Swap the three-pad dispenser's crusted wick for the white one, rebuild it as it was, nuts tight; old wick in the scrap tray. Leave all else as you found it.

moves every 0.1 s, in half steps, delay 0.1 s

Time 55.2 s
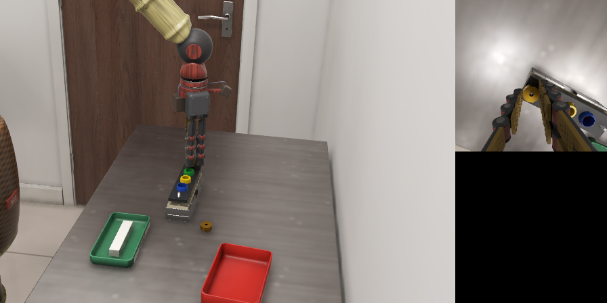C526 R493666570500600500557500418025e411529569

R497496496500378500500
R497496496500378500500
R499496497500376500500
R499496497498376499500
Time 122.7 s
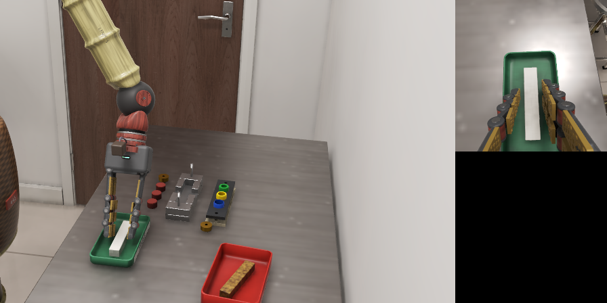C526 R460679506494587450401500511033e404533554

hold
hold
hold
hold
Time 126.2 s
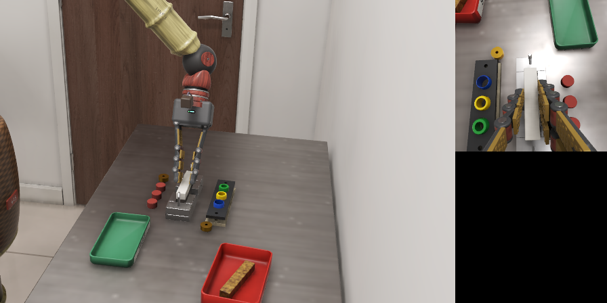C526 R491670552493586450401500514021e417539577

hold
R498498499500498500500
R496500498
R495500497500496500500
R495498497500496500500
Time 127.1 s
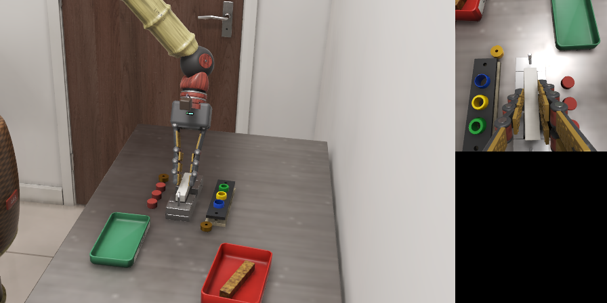C526 R490672552494586450401500511021e417539577

R498508499
R496496498
hold
hold
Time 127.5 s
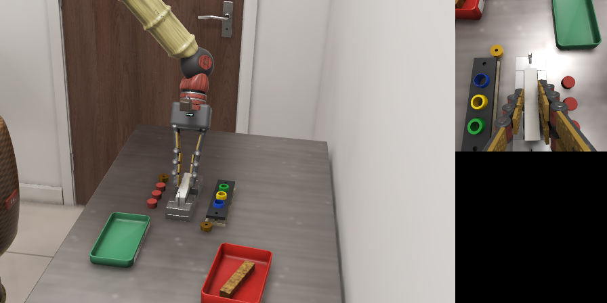C526 R490672552495586450401500511021e417539577

hold
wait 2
R498494499
R498492499
R498490499
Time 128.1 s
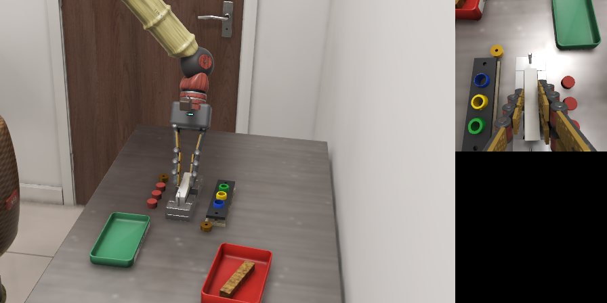C526 R490671552494586450401500511021e417539577

R496490498
hold
hold
hold
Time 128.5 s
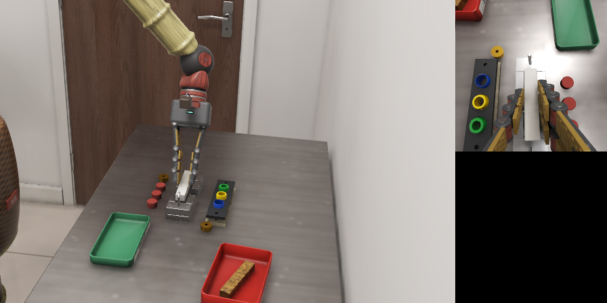C526 R490671552494586450401500511021e417539577

R499500497
R499504497
R496506498500498500500
R496508498
R496508498
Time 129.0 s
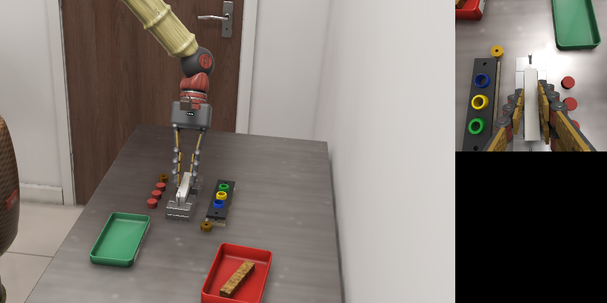C526 R490672551495586450401500510021e417539577

R496496498
hold
hold
hold
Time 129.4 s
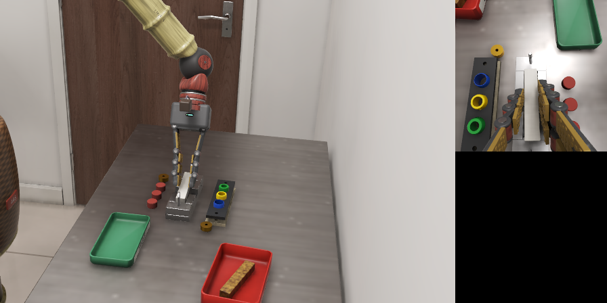C526 R490672551495586450401500510021e417539577

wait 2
R498494499
R498490499
R498488499
R496488498
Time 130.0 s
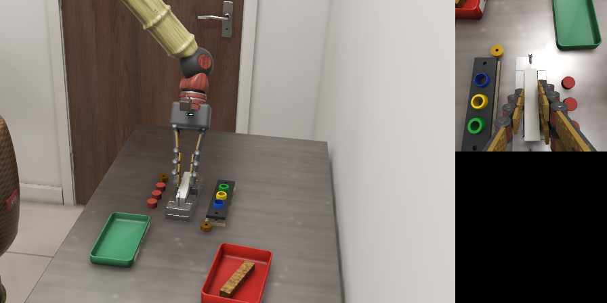C526 R490671552495586450401500510021e417539577

hold
hold
hold
R499498497
R499502497
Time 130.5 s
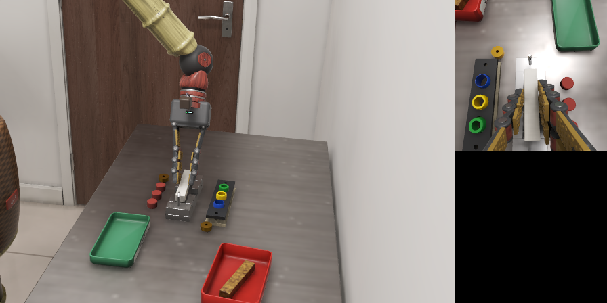C526 R490671552495586450401500510021e417539577

R498506499
R498508499
R498508499
R496508498
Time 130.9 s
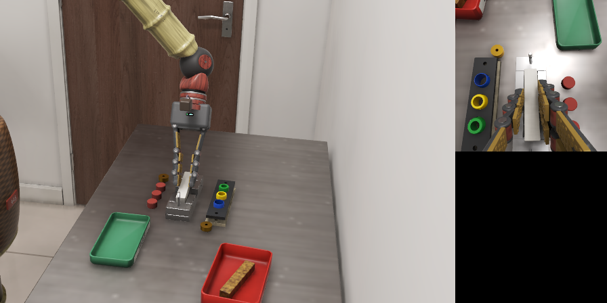C526 R490672551495586450401500510021e417540577

R496496498
hold
hold
hold
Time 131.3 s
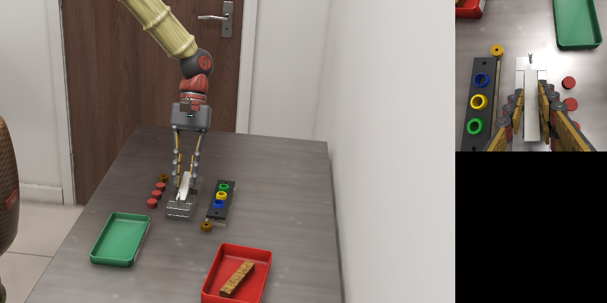C526 R490673552495586450401500510021e417540577

hold
hold
R496492498
R496490498
R496488498
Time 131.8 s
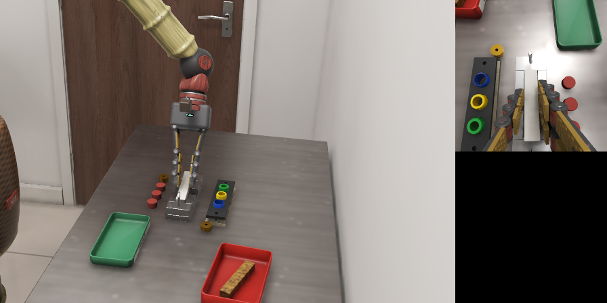C526 R490672551495586450401500510021e417539577

R498488499
R498490499
hold
hold
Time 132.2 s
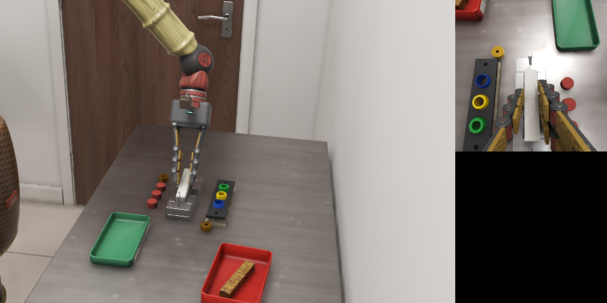C526 R490671552495586450401500510021e416538577

hold
R497500496
R497504496
R497508496
R499508497
R498508499
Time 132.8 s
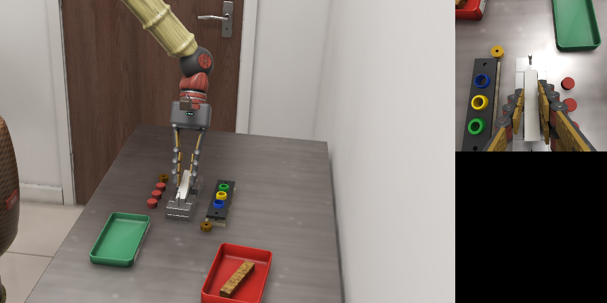C526 R490672551495586450401500510021e417540577

R496508498
R496496498
hold
hold
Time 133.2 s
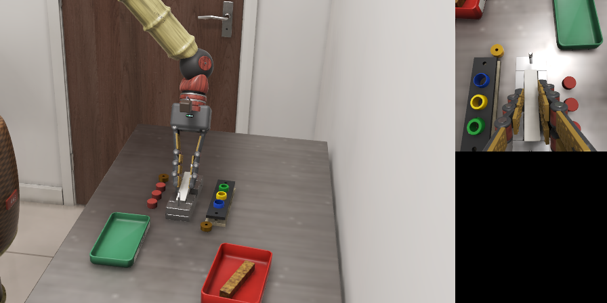C526 R490673551495586450401500510021e418540577

hold
hold
hold
R497492496
R497488496
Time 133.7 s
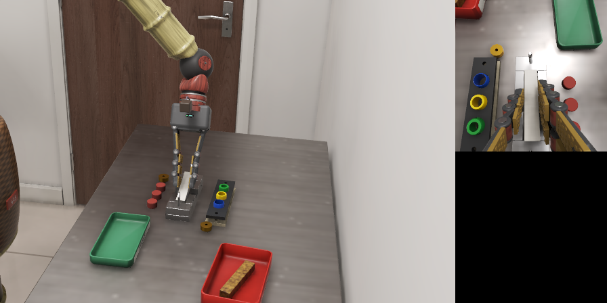C526 R490673551495586450401500510021e417539577

R498486499
R498488499
R498492499
hold
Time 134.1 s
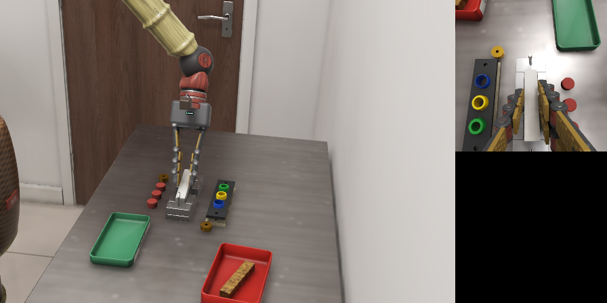C526 R490671551495586450401500510021e417539577

hold
R498498499
R499502497
R499506497
R496508498
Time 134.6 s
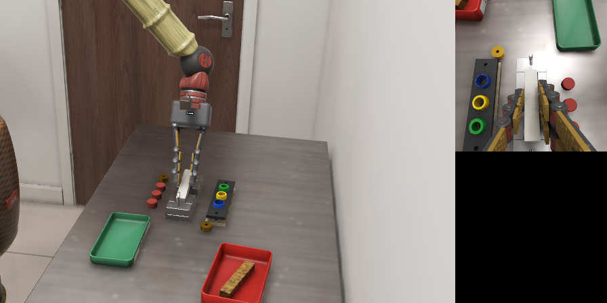C526 R490672551495586450401500510021e417539577

R496508498
R496508498
R496496498
hold
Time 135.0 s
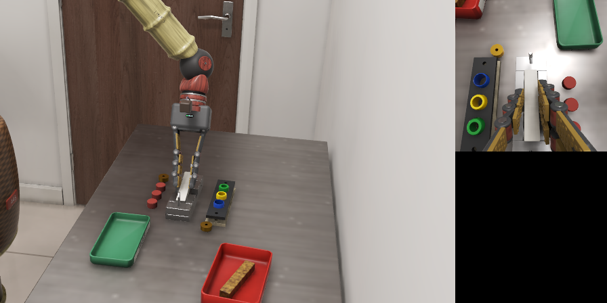C526 R490673551495586450401500510021e418540577

hold
hold
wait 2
R499496497
R499492497
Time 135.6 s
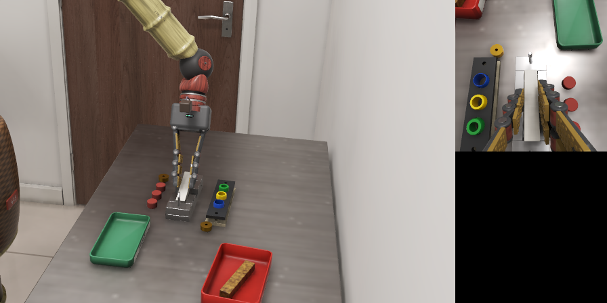C526 R490673551495586450401500510021e417540577

R499488497
R496486498
R496488498
R498490499
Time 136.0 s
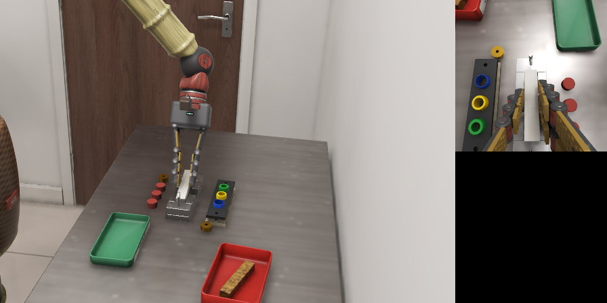C526 R490671551495586450401500510021e417539577

hold
hold
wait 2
R496502498
R498506499
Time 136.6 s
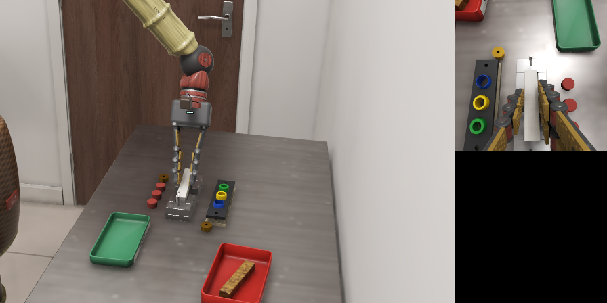C526 R490671551495586450401500510021e417539577

R498508499500498500500
R498508499
R496508498
R496508498
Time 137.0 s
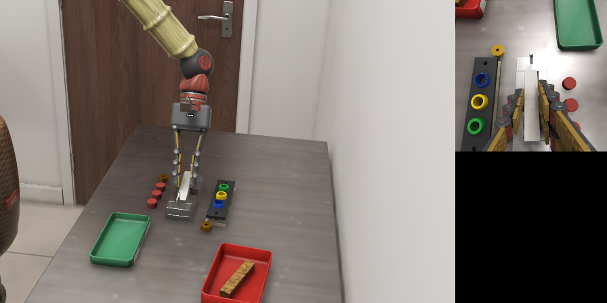C526 R490673551495586450400500509021e418540577

R496496498
hold
hold
hold
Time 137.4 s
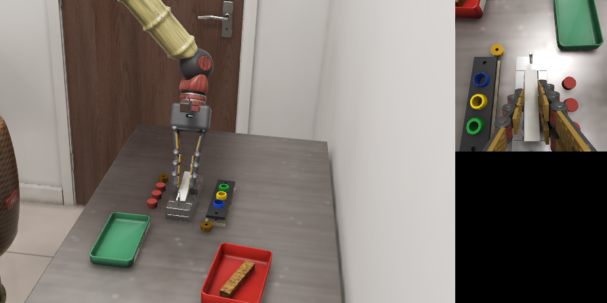C526 R490673551495586450400500509021e417540577

hold
hold
R499492497
R499488497
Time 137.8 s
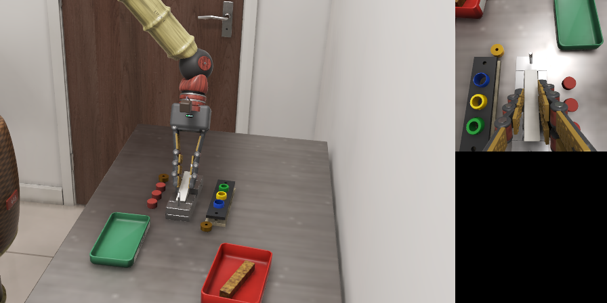C526 R490673551495586450400500509021e417540577

R498484499
R496486498
hold
hold
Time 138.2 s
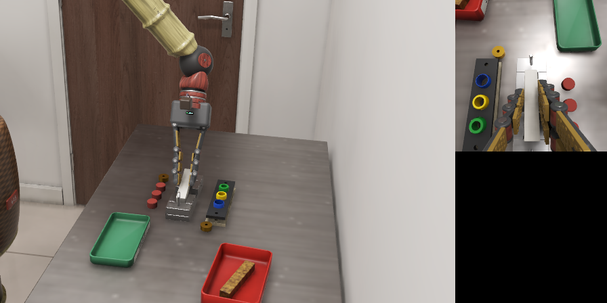C526 R490671551495586450400500509021e416538577

R498496499
R498496499
hold
R498498499498500499500
R498498499496502500500
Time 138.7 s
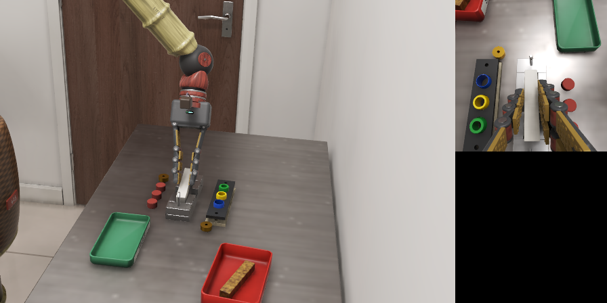C526 R490671551495586449400500510021e417538577

R497498501493502501500
R499498502492502502500
R500498500490500501500
R500498500490500501500
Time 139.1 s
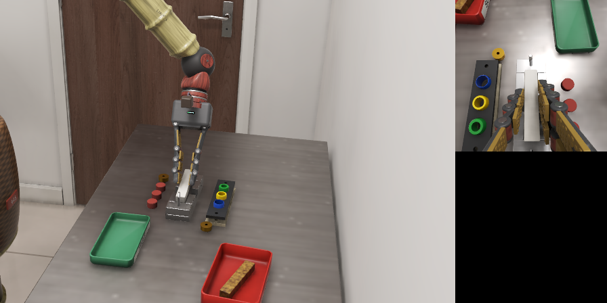C526 R491671552494582444401499510021e418541579

R497498501490502501500
R499498502490502501500
R499498502490502501500
R497498501491502500500
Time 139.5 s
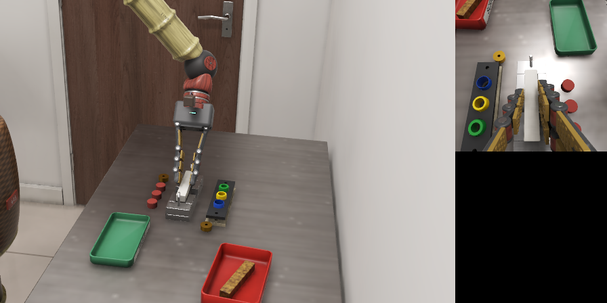C526 R491671552492578438401499512021e420544582

R497498501491500500500
hold
R498496499497500501500
hold
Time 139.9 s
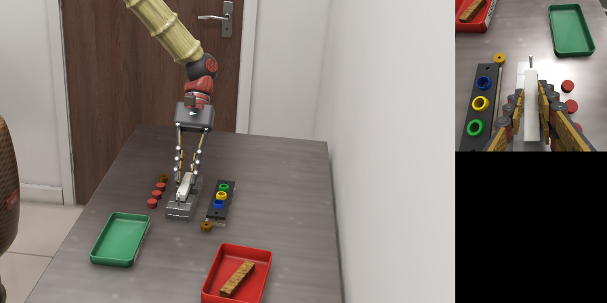C526 R491671553492576435401499512021e421545583

hold
hold
R497502496
R497506496
R497508496
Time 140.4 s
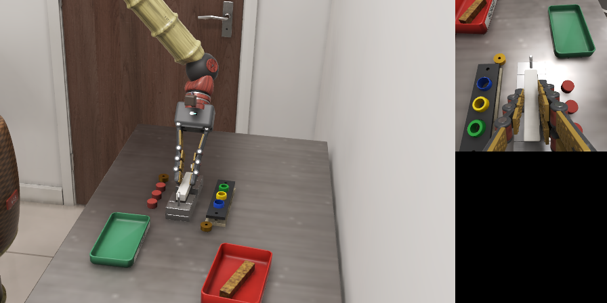C526 R491672552491576435401499512021e422546583

R498508499
R498508499
R498508499
hold
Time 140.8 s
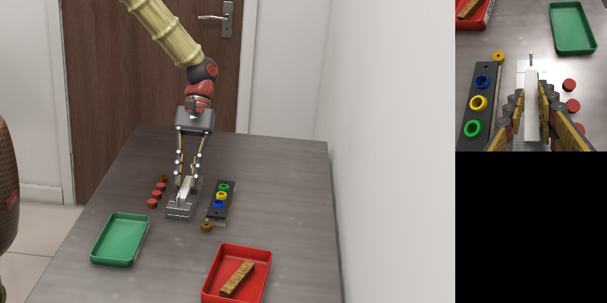C526 R491674552491576435401499512021e423548584

R496498498
hold
hold
hold
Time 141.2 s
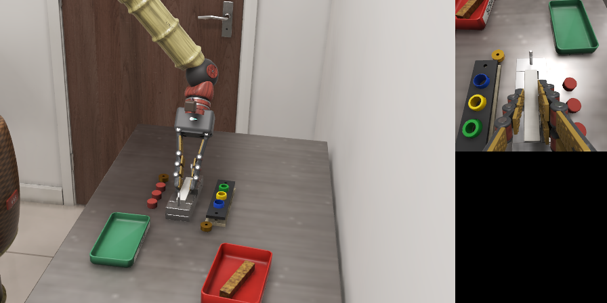C526 R491675552491576435401499512021e423548584

R498498499503500499500
hold
R497498496503500499500
R497500496504500500500
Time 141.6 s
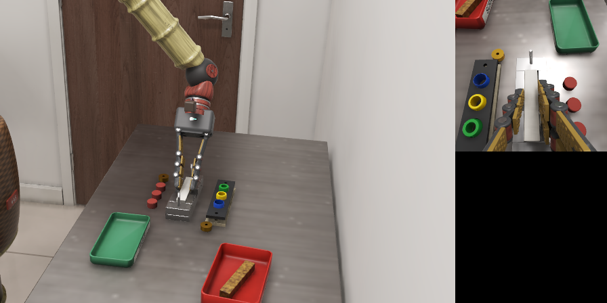C526 R491675552492577436401499512021e422547583

R497500496504500500500
R498498499504500500500
R496498498505500498500
hold
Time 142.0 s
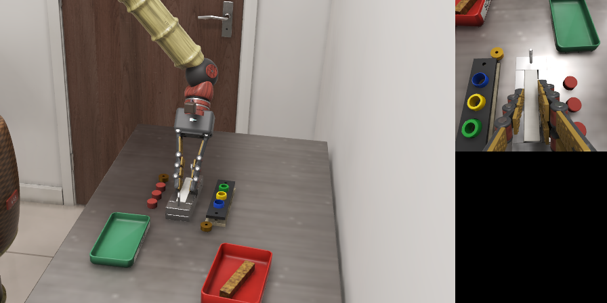C526 R491676552492579439401499512021e422546582

R497498496503500499500
R499498497503500499500
R499500497504500500500
R498498499504500500500
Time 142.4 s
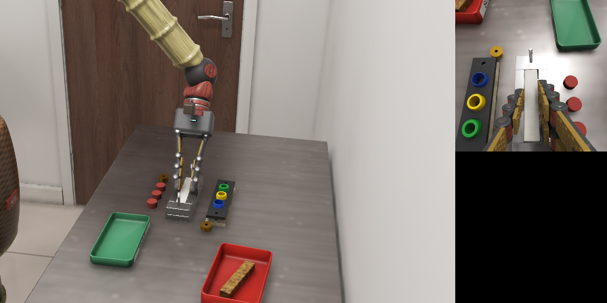C526 R491676552492580441401499512021e422546581

R496500498505500498500
hold
R497498496
hold
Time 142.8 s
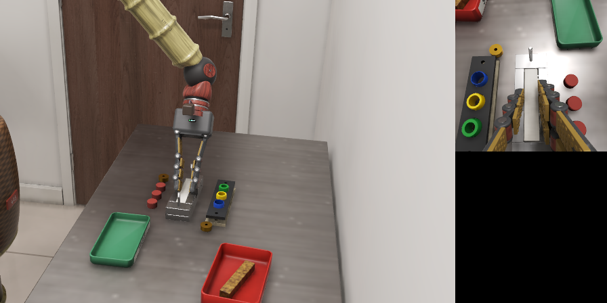C526 R491676552493581442401500512021e421545580

hold
hold
R498498499502500501512
hold
hold
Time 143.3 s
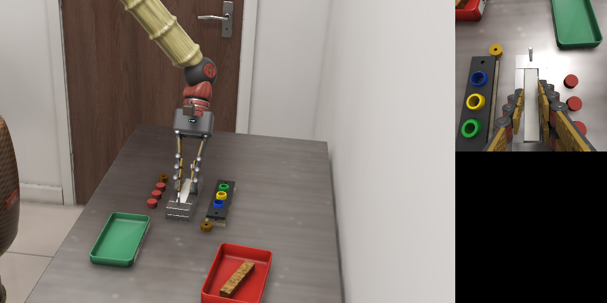C526 R491676552492582443401499512021e422545580

hold
hold
hold
hold
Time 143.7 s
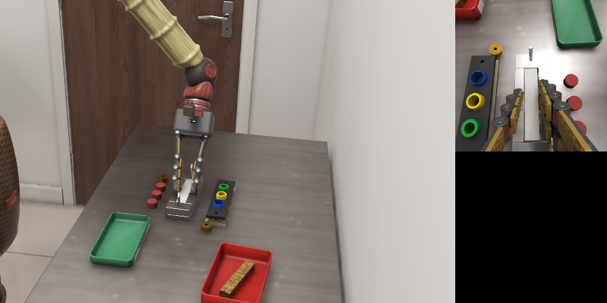C526 R491676552492582443401499512033e422545580

hold
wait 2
R496486498
R496472498
R496452500501500498500
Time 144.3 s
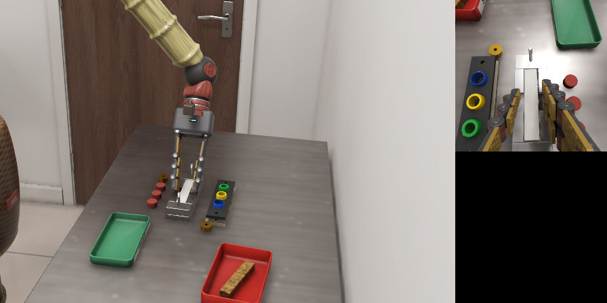C526 R491674552492582443401499512033e420544580

R489440503504500497503
R485436508510500499500
R478442511516502500500
R476456514522502498500
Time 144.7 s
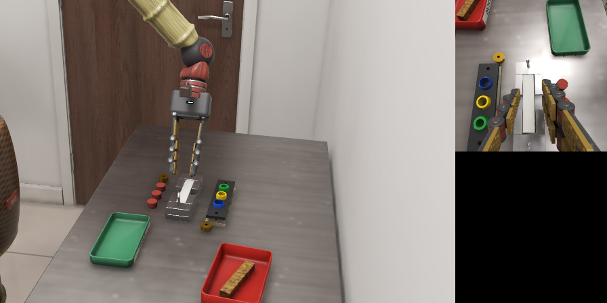C526 R488662554493585448401500512033e413534578

R475472516527500496500
R473484517531500497500
R470490518534502496500
R471496521536502497500
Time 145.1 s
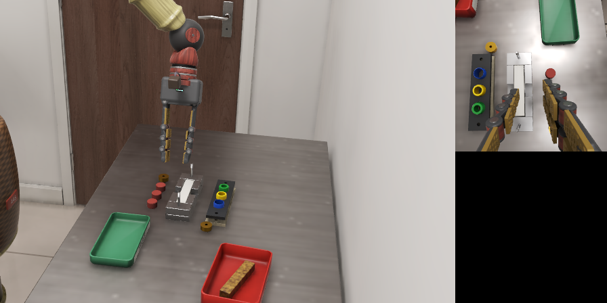C526 R482658559497595470401501513036e404526574

R472500519534502496500
R472508519533500498500
R473516517531500497500
R476534514524502497500
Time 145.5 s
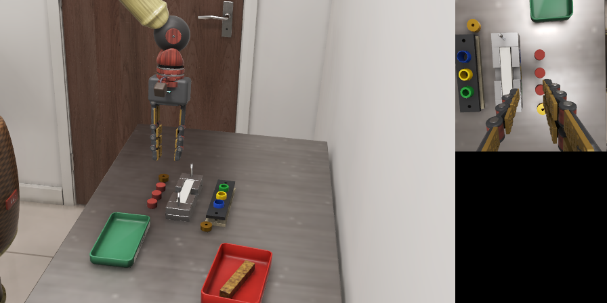C526 R478660562499600490401500514036e399522568

R479550514519502499500
R485560510512500499500
R488560505507500499500
R492546502
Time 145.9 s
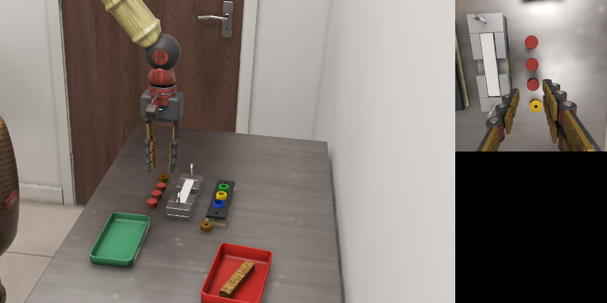C526 R475672565499600499401500515036e403526567

R496528500
R496512498501500498500
hold
hold
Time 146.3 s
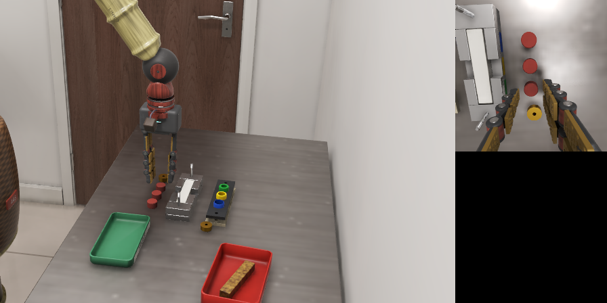C526 R474677565500600500401500515036e405528566

hold
R498502499
R498508499
R498516499
